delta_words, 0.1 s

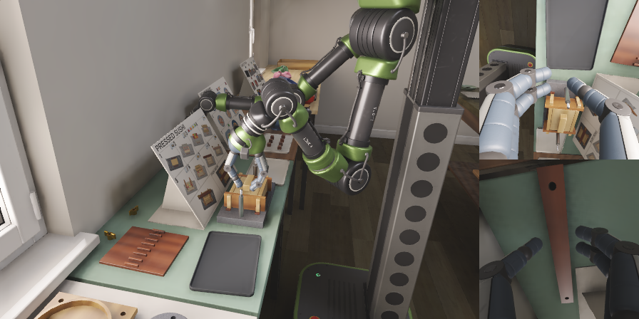R -194 592 1424, 1 100 0, 96 -1 -29, 42, tips 0 -30 145, 12 29 146, -12 29 146. L 19 419 784, 0 100 0, -98 0 19, 20, tips 0 19 145, 12 -18 146, -12 -18 147. Base. Camera 1428, 0 41 91, 100 0 0

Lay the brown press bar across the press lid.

R left 1 down 2 ccw 1 open 1t500500500i500500500m500500500 L right 0 tipaway 0 open 1t500500500i500500500m500501500 B500500500
